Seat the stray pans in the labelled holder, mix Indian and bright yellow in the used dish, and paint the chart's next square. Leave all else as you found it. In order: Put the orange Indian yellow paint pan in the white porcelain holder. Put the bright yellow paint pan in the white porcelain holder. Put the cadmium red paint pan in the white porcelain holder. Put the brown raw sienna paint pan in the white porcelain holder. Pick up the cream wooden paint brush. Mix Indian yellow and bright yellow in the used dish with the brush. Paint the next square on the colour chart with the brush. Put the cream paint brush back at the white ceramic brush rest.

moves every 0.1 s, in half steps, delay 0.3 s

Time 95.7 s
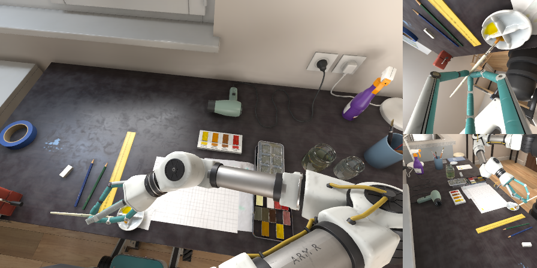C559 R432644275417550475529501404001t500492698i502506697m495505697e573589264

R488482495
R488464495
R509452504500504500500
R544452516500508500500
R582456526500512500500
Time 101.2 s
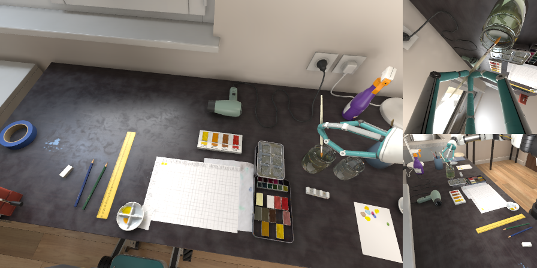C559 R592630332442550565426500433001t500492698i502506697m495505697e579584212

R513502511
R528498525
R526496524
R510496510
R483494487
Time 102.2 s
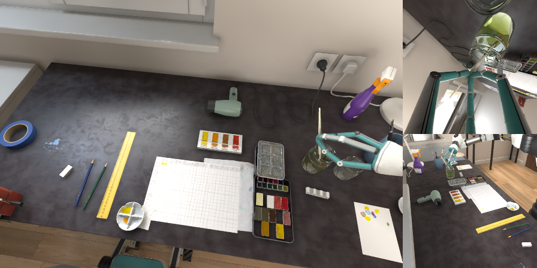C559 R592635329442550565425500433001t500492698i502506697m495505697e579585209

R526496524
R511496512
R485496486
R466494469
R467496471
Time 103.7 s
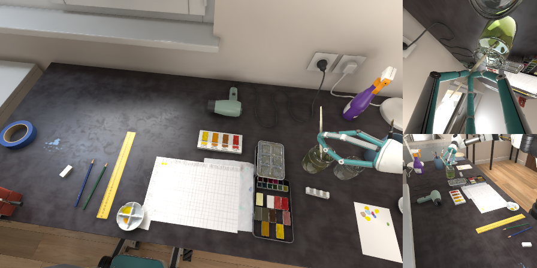C559 R593635330442550565425500433001t500492698i502506697m495505697e579585212

R528498525
R526496524
hold
R492490498
R478482490
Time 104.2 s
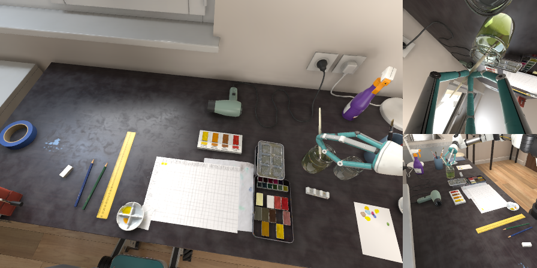C559 R595635331442550565426500433001t500492698i502506697m495505697e579585214

R475464496
R476444507
R476416523
R467396531500498500500
R437402534500492500500
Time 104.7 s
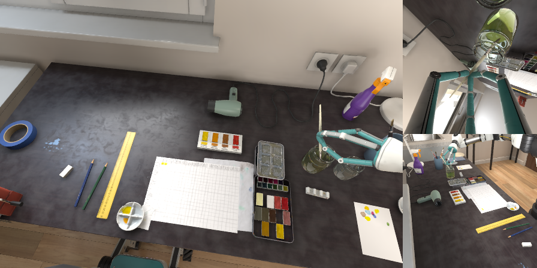C559 R592631332443550565425501433001t500492698i502506697m495505697e579585212

R406428529500486500500
R380462523501480502500
R368486519501476502500
R363502514501474502500
R362510513500474500500
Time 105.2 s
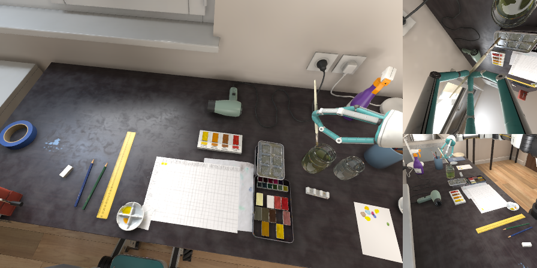C559 R578614338438550561430500429001t500492698i502506697m495505697e579583214

R361518511500474500500
R362524508500474500500
R363526507500474500500
R363528507500474500500
R363528507500474500500
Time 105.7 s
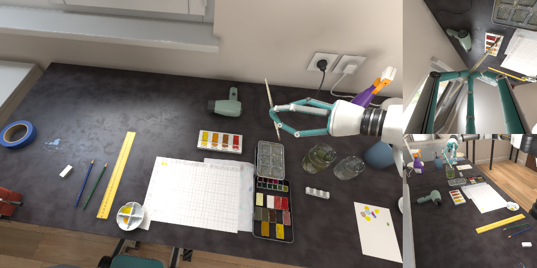C559 R548617340428550548445500417001t500492698i502506697m495505697e580583217

R364530509500476500500
R366530515501476502500e503498565
R369534525501478502500e502492575
R379540547500484500500
R393546562
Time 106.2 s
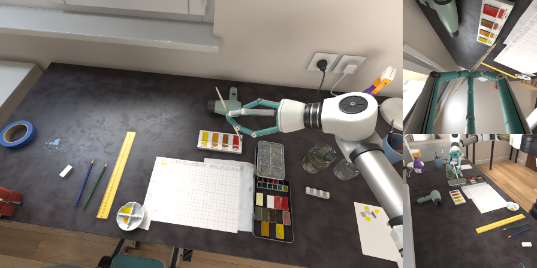C559 R518624342420550534461500408001t500492698i502506697m495505697e580583227

R413546566500496500500
R435542556
R460538539
R478534522
R489524509
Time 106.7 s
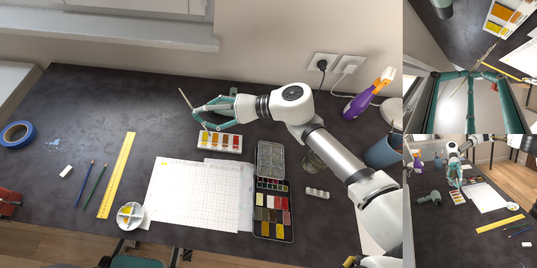C559 R496634353417550527469500405001t500492698i502506697m495505697e579583247

R495512503
hold
hold
hold
hold
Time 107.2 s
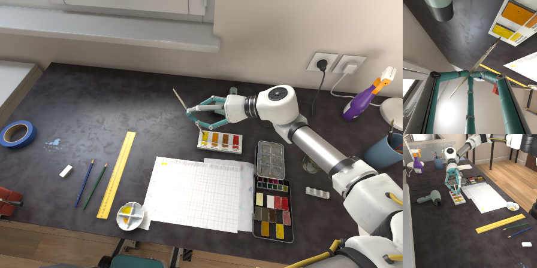C559 R493639356417549527469500405001t500492698i502506697m495505697e578584251

hold
hold
hold
R499498498
hold
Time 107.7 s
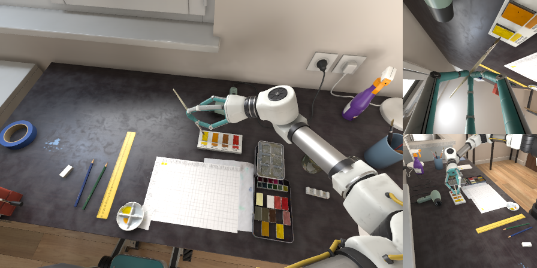C559 R493639356417549527469500405001t500492698i502506697m495505697e578584251

hold
R497502499
R496508500
R494510501
R495510499
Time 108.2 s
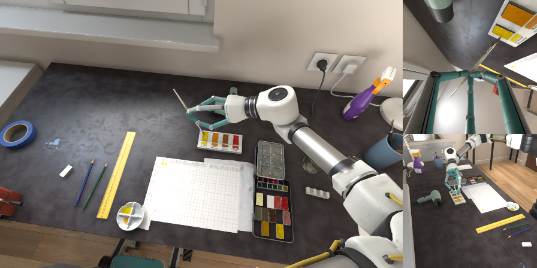C559 R494639356417549527469500405001t500492698i502506697m495505697e578585251

R495506487
R495502480
R497498490
R498496508
R500498523
